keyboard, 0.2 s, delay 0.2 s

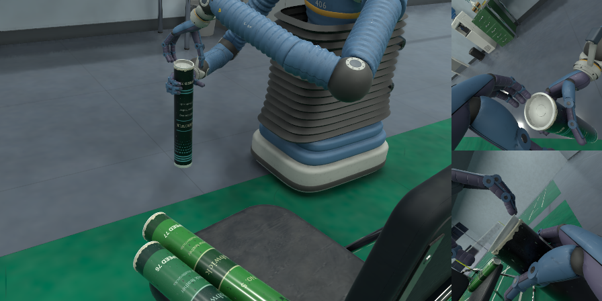R -81 580 1436, 38 -7 -92, -92 4 -38, 64, tips 10 4 144, 22 85 141, 7 81 141, -10 87 137. L -97 498 1437, 1 100 0, 88 -1 -47, 92, tips 15 12 141, 23 -95 142, 6 -95 142, -10 -96 137. Camera 1080, 3 50 86, 100 -7 0

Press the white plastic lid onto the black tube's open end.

R> x15 L> a3 r3 w5 i1 j3 x1
